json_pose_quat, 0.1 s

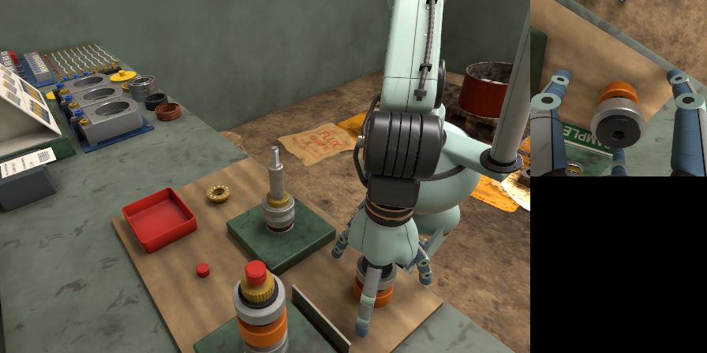R 428 279 896, 1 0 -100, 2 100 0, 142, tips 0 -81 147, 70 41 147, -70 41 147. Base. Camera 734 474 1365, -43 -68 -60, -81 58 -7
{"arm": {"position": [0.428, 0.279, 0.896], "rotation": [0.005, 0.009, 1.000, 0.000], "gripper": 0.142, "thumb": [0.000, -0.081, 0.147], "index": [0.070, 0.041, 0.147], "middle": [-0.070, 0.041, 0.147]}, "base": [0.000, 0.000, 0.000]}

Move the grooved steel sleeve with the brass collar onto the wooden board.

{"arm": {"position": [0.428, 0.279, 0.906], "rotation": [0.006, 0.009, 1.000, 0.004], "gripper": 0.134, "thumb": [0.000, -0.069, 0.146], "index": [0.060, 0.035, 0.146], "middle": [-0.061, 0.035, 0.146]}}
